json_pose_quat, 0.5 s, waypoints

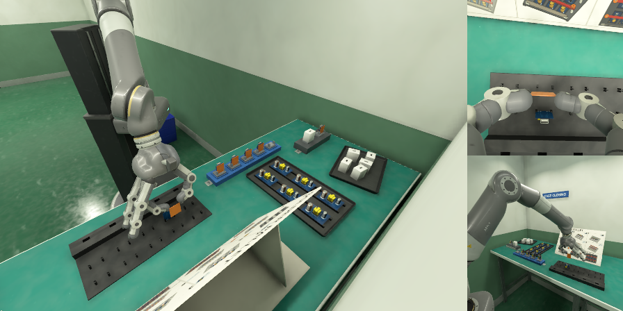R 364 -611 107, 24 -31 -92, -74 -67 3, 24, tips 0 -27 158, 30 115 165, 0 21 160, -30 115 164. Base. Camera 530 -987 564, 0 80 -61, 100 0 0
{"arm": {"position": [0.364, -0.611, 0.107], "rotation": [0.094, 0.898, -0.394, 0.173], "gripper": 0.024, "thumb": [0.000, -0.027, 0.158], "index": [0.030, 0.115, 0.165], "middle": [0.000, 0.021, 0.160], "ring": [-0.030, 0.115, 0.164]}, "base": [0.000, 0.000, 0.000]}

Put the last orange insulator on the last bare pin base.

{"arm": {"position": [0.448, -0.512, 0.134], "rotation": [0.104, 0.896, -0.396, 0.172], "gripper": 0.009, "thumb": [0.000, -0.023, 0.156], "index": [0.030, 0.103, 0.173], "middle": [0.000, 0.015, 0.158], "ring": [-0.030, 0.101, 0.173]}}
